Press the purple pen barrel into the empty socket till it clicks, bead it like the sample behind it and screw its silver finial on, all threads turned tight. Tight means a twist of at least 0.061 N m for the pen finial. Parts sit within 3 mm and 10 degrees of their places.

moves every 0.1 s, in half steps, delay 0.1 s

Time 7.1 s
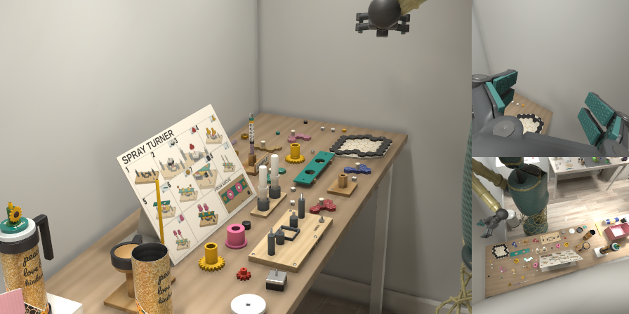C524 R606619748519537591598501479112e699539697

hold
B500500501
B500500505
B500500511
B500500517
B500500523
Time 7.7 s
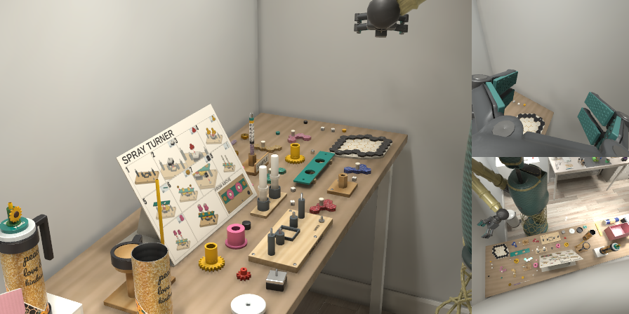C524 R604619747518537591598501480112e698539697

R497500499 B500500528
B500500533
B500500538
R499500498 B500500543
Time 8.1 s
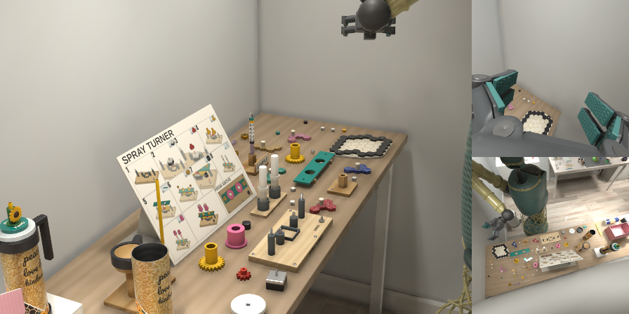C524 R591619741510537592599501488112e689539699

B500500548
B500500553
B500500557
R499500498 B500500561
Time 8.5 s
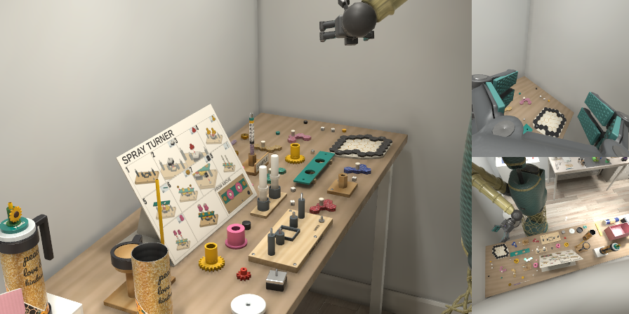C524 R572619727497537593600501503112e674539700

B500500565
B500500569
R499498498 B500500572
B500500575
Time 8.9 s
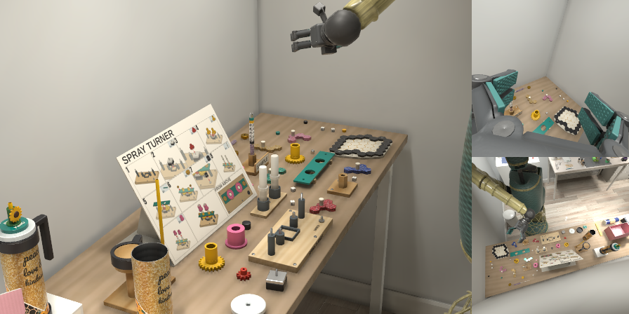C524 R548619705480537591598501522112e654539698

R499500498 B500500578
B500500580
B500500582
B500500583
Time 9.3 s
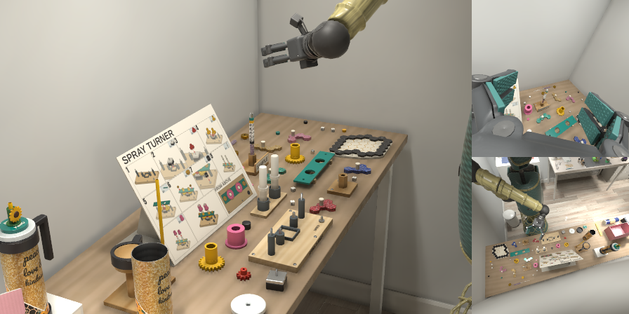C524 R525619673459537583590501544112e630539690

B500500585
B500500586
B500500587
B500500587
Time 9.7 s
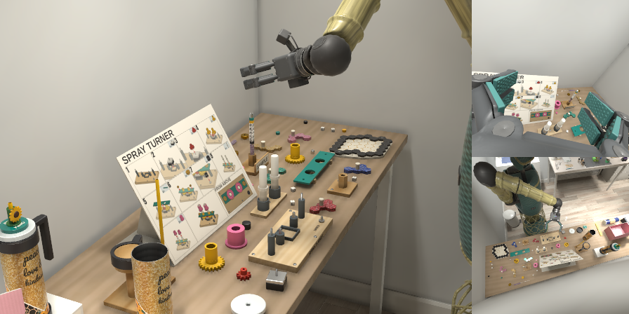C524 R510619633440537570576501565112e608539676

B500500587
B500500587
B500500586
B500500585
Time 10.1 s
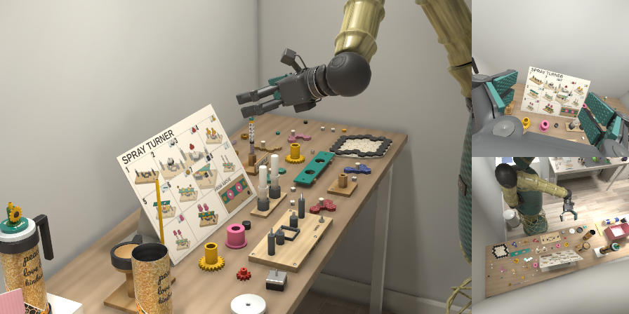C524 R506619589423537552557501582112e589539656

B500500583
B500500581
B500500579
B500500577
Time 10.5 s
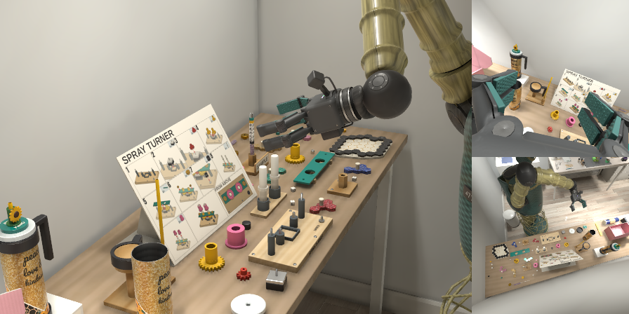C524 R513619547413537532535501594112e576539633

B500500573
B500500570
B500500567
B500500563
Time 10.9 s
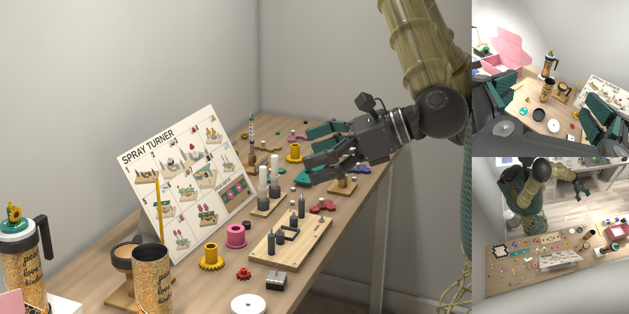C524 R527619513408537512513501599112e570539610

B500500559
B500500555
B500500551
R499498503 B500500546
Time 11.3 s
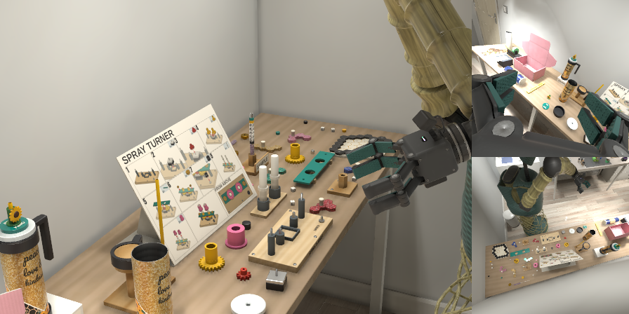C524 R544619488407537495495501600112e569539591

B500500541
B500500535
B500500530
B500500525
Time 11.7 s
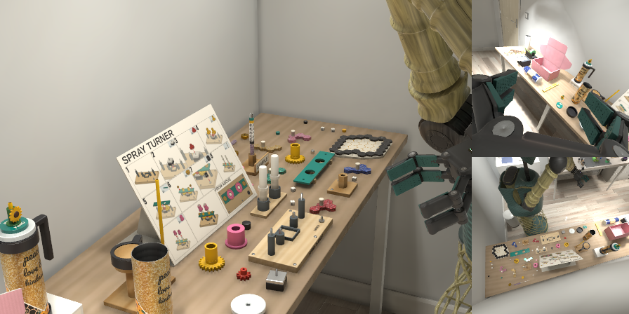C524 R558619473409537483482501598112e570539578

R498500501 B500500520
B500500514
B500500509
B501500504
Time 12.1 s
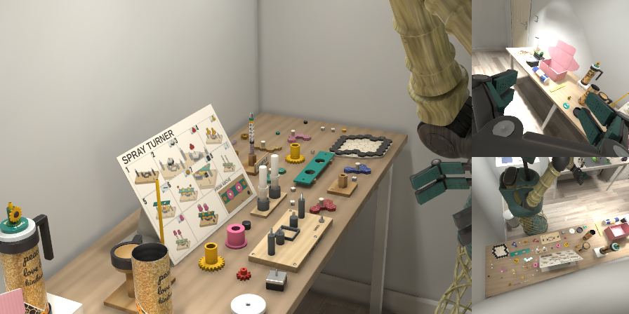C524 R566619466410537478476501597112e571539572

B507500500
B517500499
B528500499
R495504496 B539500499
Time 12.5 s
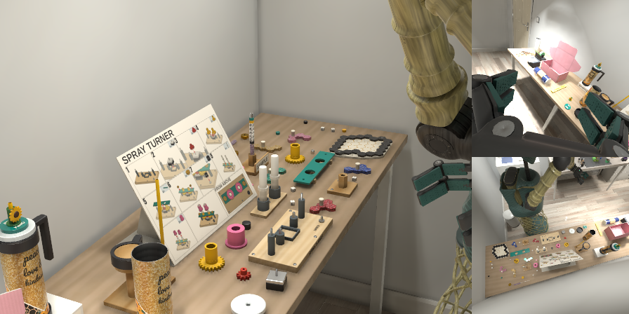C524 R565618463410537477475501597112e569539569

B548500499
B556500499
B562500500
B565500500
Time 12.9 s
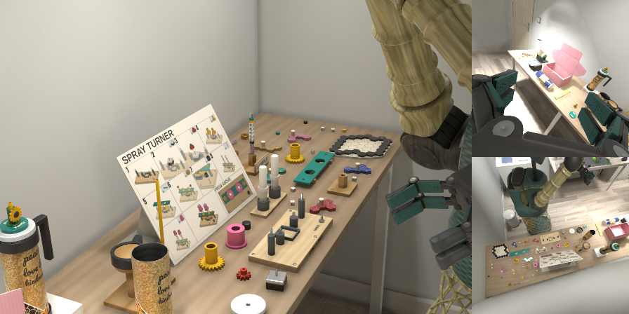C524 R551618449410537477476501597112e555539555

B567500499
B566500499
R500500500 B563500499
B559500500
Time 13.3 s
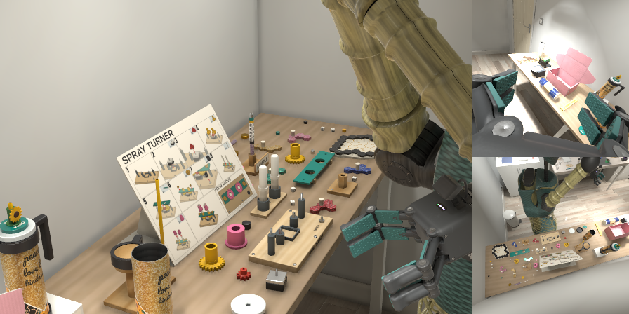C524 R531619428410537477476501597112e536539534

B552500500
B543500500
B533500499
B522500500
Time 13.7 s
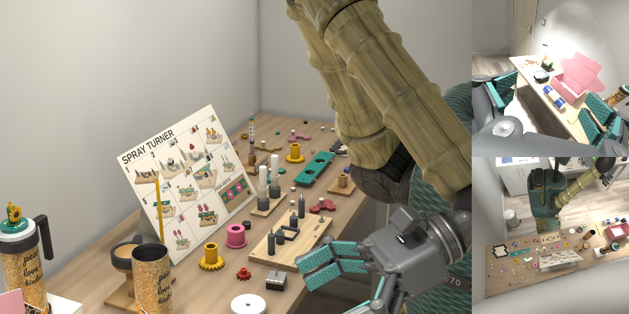C524 R515619411410537477476501597112e520539518

B511500500
B503500498
B499500493
B499500487
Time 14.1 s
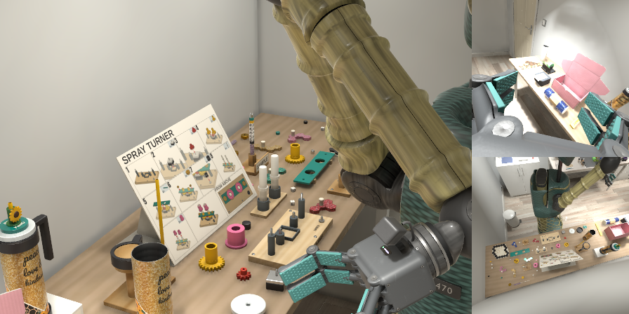C524 R511619407410537478476501597112e516539513

B500500480
B500500474
R498500501 B499500468
B499500463
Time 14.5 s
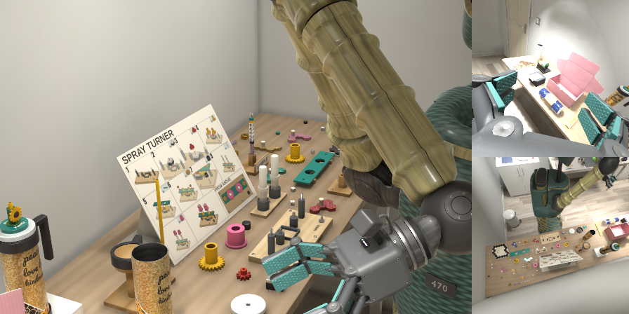C524 R504619413409537483482501598112e515539519

B500500457
R498500501 B500500452
B500500446
B500500442
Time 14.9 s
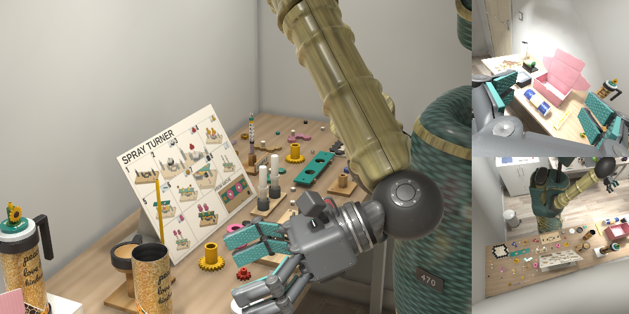C524 R490619429407537494494501600112e514539533

B500500438
B500500433
R501500502 B500500429
B500500426
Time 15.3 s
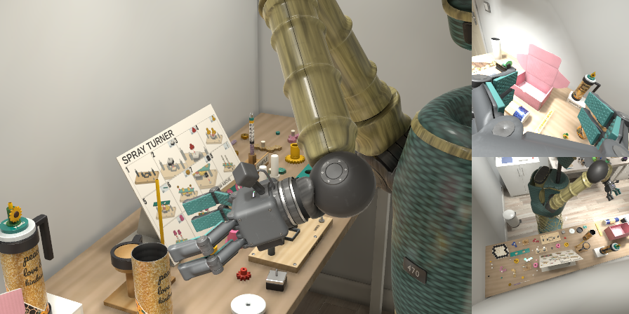C524 R472619455408537511512501599112e515539552

B500500423
B500500420
B500500418
B500500417
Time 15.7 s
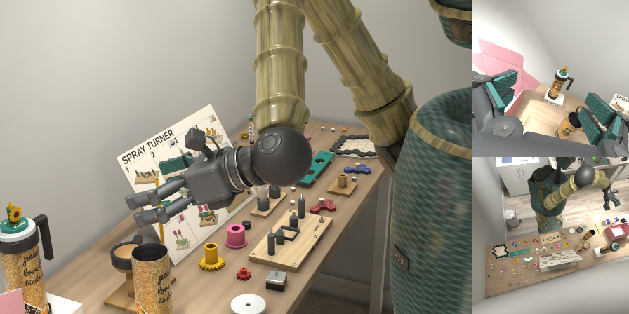C524 R458619491413537532535501594112e522539576

B500500415
B500500414
B500500414
B500500414
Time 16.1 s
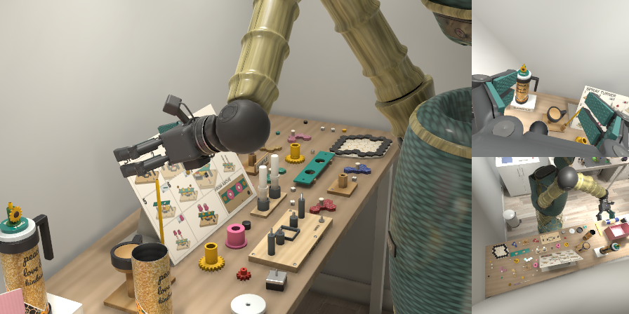C524 R452619533424537553557501582112e535539599

B500500414
B500500415
B500500416
B500500418
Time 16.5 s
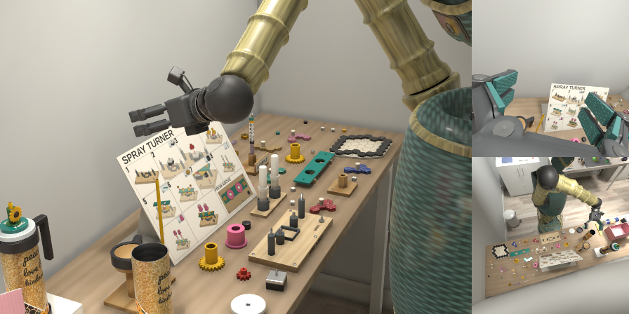C524 R457619576440537571576501565112e554539619

B500500420
B500500423
B500500426
B500500429
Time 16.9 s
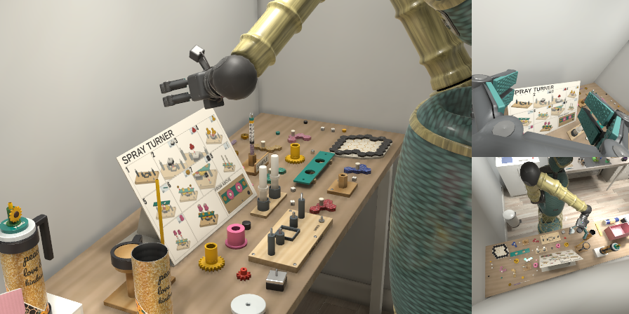C524 R471619614458537583590501545112e576539632

B500500433
B500500437
B500500441
R499500498 B500500446
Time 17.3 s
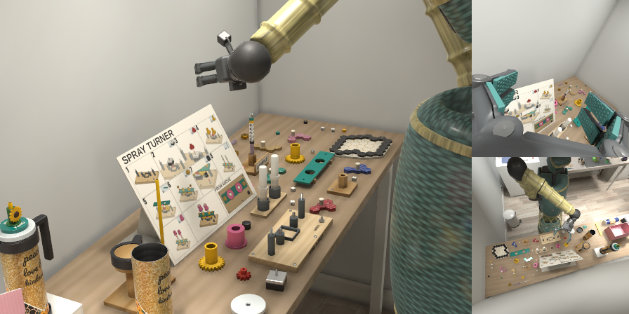C524 R490619643476537590597501525112e597539639

B500500451
B500500457
B500500462
R499500498 B500500467
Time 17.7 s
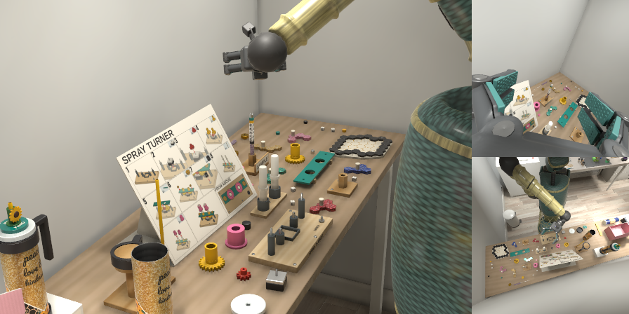C524 R507619661490537592599501511112e612539641

B500500473
B500500480
R496500498 B500500486
B500500492
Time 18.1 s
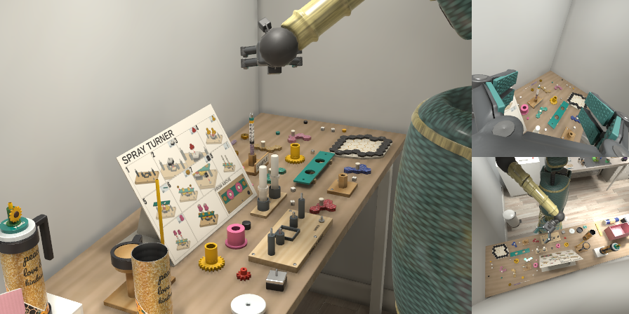C524 R518619670497537593600501502112e621539642

hold
hold
R503508501500496493460
R507516503498490485460
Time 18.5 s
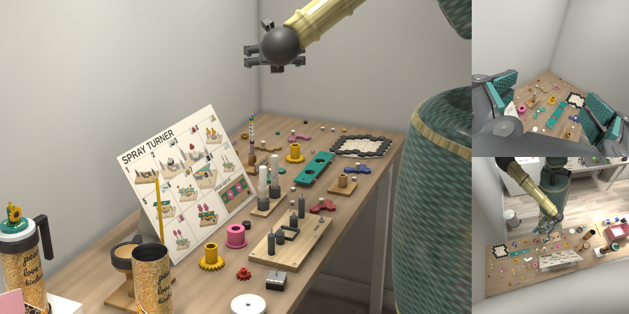C524 R520619671499537593600501501112e622539641

R510526508497484476460
R513534511496480467460
R517542513496474458466
R520550514494470452500
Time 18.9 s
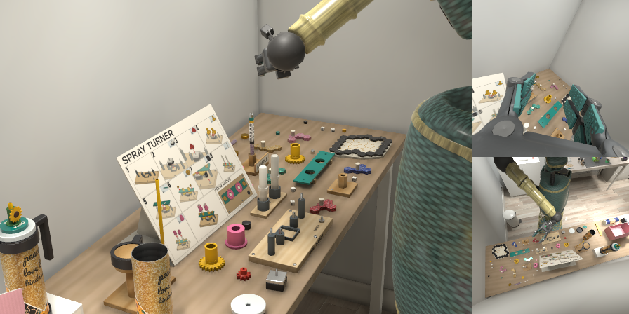C524 R522624672496539592598484512055e624540644

R521556515494468448500
R522558517494466443500
R524558516494464443500
R525560515494464443500
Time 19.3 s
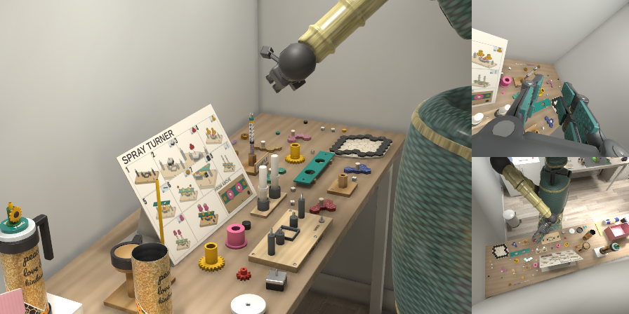C524 R526636676491546589579449534036e627542649

R524558516494464443500
R522558517495464442500
R524556516496462444500
R524554516496460447500
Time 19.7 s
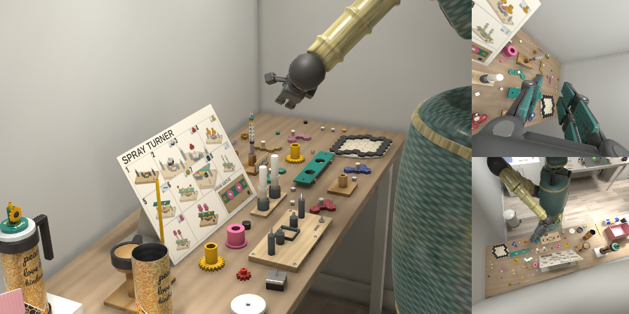C524 R531649680489553584539425553036e629544654

R524550516496460447500
R524550516498460447500
R523550514498456447500
R524548516498456450500
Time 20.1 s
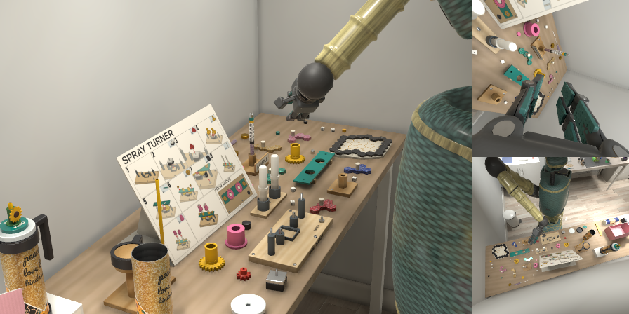C524 R536660683488560579490420559036e631547657

R525544518499454452500
R524542516499454452500
R523540514499452452500
R521540515498452454500
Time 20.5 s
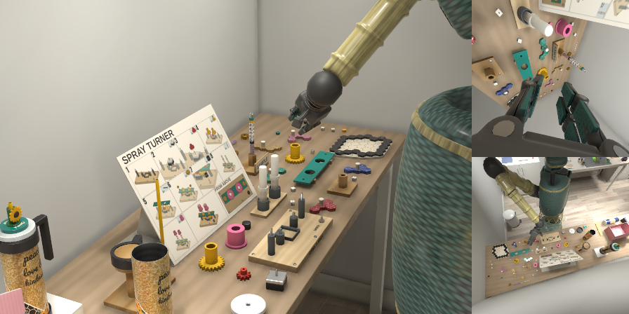C524 R541670687485566574443433548036e633548660

R524540516498450454500
R524540516498450454500
R524538516498450454500
R523540514498450454500e502504503
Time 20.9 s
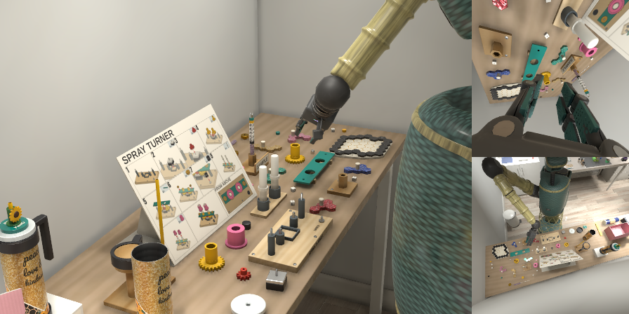C524 R546679691483572567411459521036e636549662

R521542515497454457500e494506506
R520548514498458462500
R515562510498466471500
R510576505499476479500
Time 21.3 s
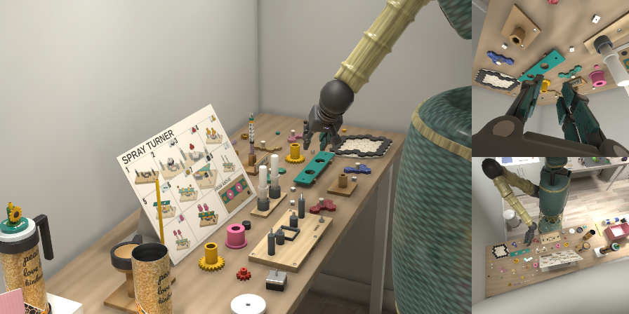C524 R551689694485578560401490488036e634550663

R505566504500488488500
R502544503
R501522497
R501510497
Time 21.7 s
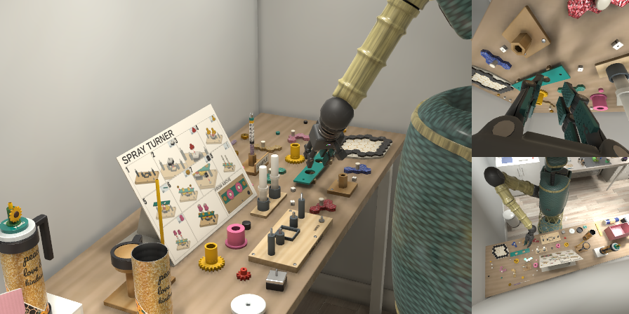C524 R552702695486580559403500477036e627556668

hold
R497500499
hold
hold
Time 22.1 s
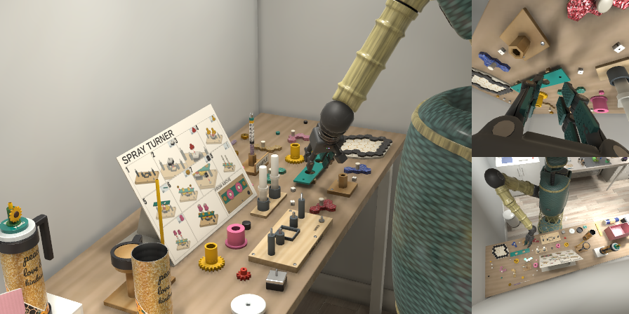C524 R552703695486580559403500477036e626557668

hold
R501478502
R497454502500502500500
R478432511500506500500e516464465
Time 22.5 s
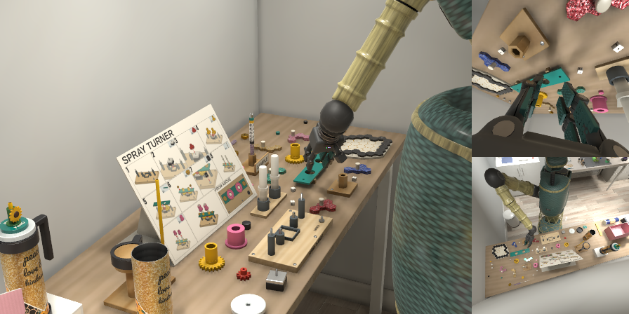C524 R552702695486580559403500477036e627556667

R457430521500510500500e498472466
R432452534500514500500e466492479
R415476545500518500500
R405492548500520500500
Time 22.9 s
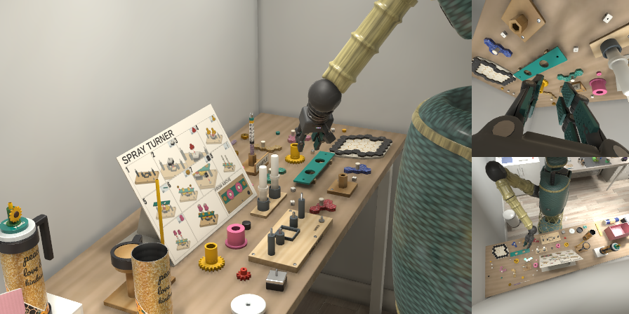C524 R544689699490580559401500484036e626551661

R406498550502520499500
R406500550502520499500
R407502547501520502500
R412508544501518502500
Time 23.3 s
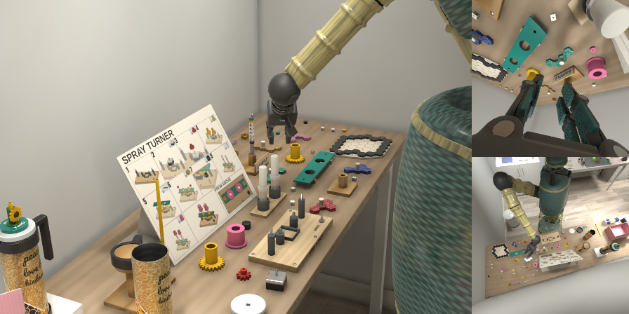C524 R524688710500580560400501499036e609559662

R421514539501514502500
R447520525503510501500
R475524513
R494516506
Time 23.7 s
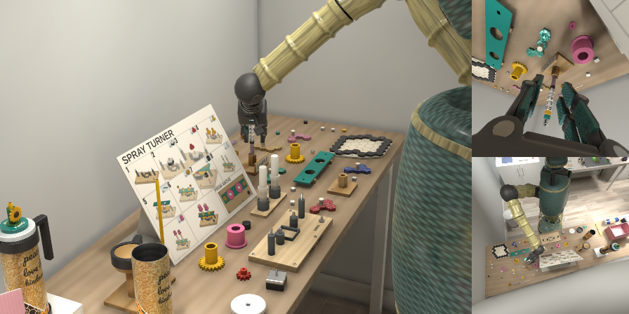C524 R508691718507580559401501511036e595570665

R500508500500500500500
R500504500
hold
hold
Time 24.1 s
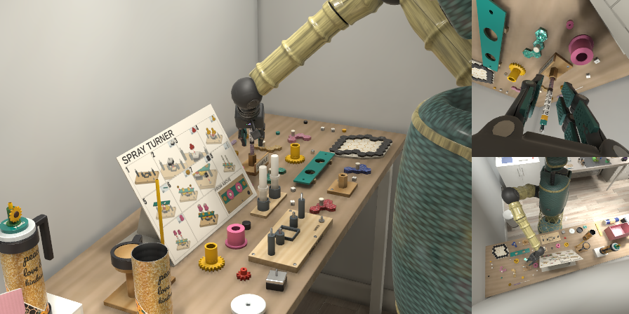C524 R507693718508580560401501512036e593572665

R503498501
hold
hold
R498478501500500500496
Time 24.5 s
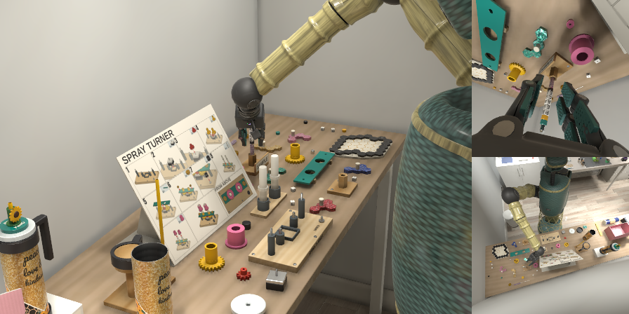C524 R507693719508580560401501512036e594572666

R495452503
R492422507
R490408515501502502500e526466484
R483406534503502501500
